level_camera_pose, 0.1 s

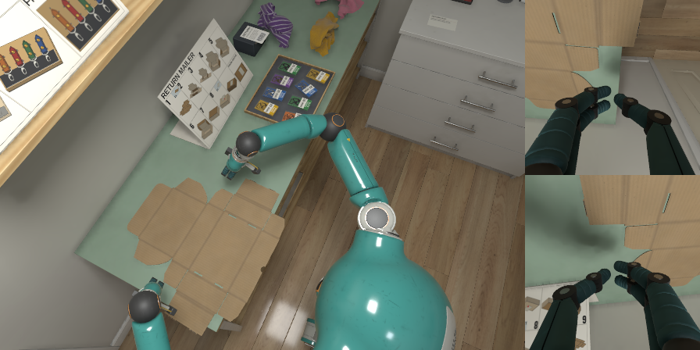R -168 1055 535, -35 93 12, -46 -5 -89, 4, tips 0 -11 145, 12 10 147, -12 10 147. L -395 1050 120, -31 92 22, -47 5 -88, 4, tips 0 11 146, 12 -10 147, -12 -10 147. Base. Camera 2032, -5 90 44, 100 5 0
R458764384465593512454495411004t500500500i500500500m500500500 L401763280469592522453505412004t500500500i500500500m500500500 B500500500

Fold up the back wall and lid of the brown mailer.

R458769384465593512454495411000t500504500i500495500m500495500 L401768280469592522453505412000t500495500i500506500m500506500
